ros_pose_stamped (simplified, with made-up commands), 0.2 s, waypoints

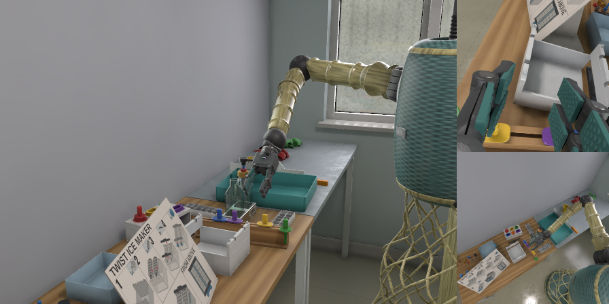R 640 -144 1002, 45 68 -58, 84 -55 0, 48. Camera 908 1300 1545, -12 -96 -27, -99 12 -1
pose: {position: {x: 0.6401, y: -0.1437, z: 1.0020}, orientation: {x: -0.781, y: -0.424, z: -0.404, w: 0.216}}
gripper: {position: 0.0482}

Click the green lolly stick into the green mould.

pose: {position: {x: 0.5916, y: -0.1286, z: 0.9827}, orientation: {x: -0.785, y: -0.414, z: -0.408, w: 0.213}}
